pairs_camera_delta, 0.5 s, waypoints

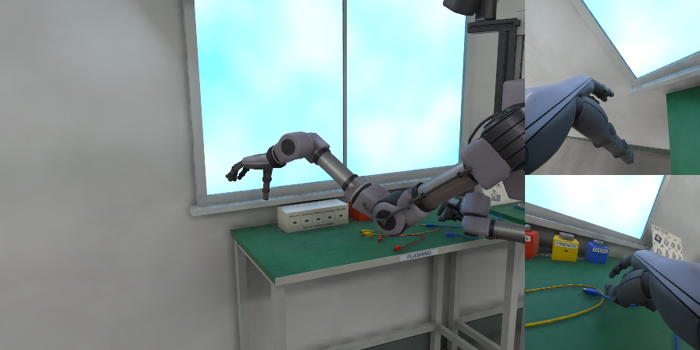R 640 165 1649, -22 71 67, 30 -60 74, 0, tips 24 54 118, 24 88 126, 5 36 72, -11 33 67, -26 31 62. L -34 34 1395, -28 85 44, 73 49 -48, 96, tips 15 12 123, 26 -105 124, 5 -106 125, -16 -106 122, -40 -102 103. Base. Camera 555, -4 -98 -21

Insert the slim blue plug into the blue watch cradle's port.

R: position x=-23 y=+24 z=+2 rotation rx=-3.6 ry=-6.9 rz=+1.9 thumb thumb_x=+0 thumb_y=+0 thumb_z=+1 index index_x=+0 index_y=+0 index_z=+0 middle middle_x=+0 middle_y=+0 middle_z=+0 ring ring_x=+0 ring_y=+0 ring_z=+0 little little_x=+0 little_y=+0 little_z=+0 | L: position x=+0 y=+0 z=+0 thumb thumb_x=+0 thumb_y=+0 thumb_z=+0 | base forward=+0 left=+0 turn_left=+0.0
